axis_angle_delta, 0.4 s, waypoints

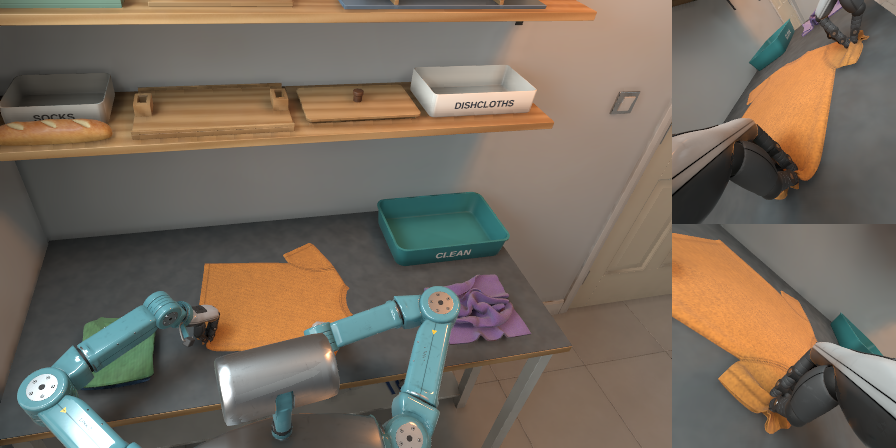R 500 -144 817, 0 0 -100, 94 -34 0, 0, tips 14 34 123, 21 45 124, 5 45 124. L 606 136 815, 0 0 -100, -64 77 0, 0, tips 15 -37 123, 21 -47 125, 3 -46 123. Base. Camera -281 69 1950, 73 -22 -64, -23 -97 7

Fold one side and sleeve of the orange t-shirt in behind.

right position: 1.4 -0.2 2.5; rotation: -0.01 0.02 1.00 2.7; thumb: 0.5 3.2 -1.5; index: -0.4 -1.9 -1.1; middle: 0.0 -1.0 -0.6
left position: 0.6 0.0 0.7; rotation: 0.01 0.01 1.00 9.2; thumb: 0.5 -3.3 -1.6; index: -0.3 2.3 -1.3; middle: 0.2 0.7 -0.4
base: 0.0 0.0 0.0
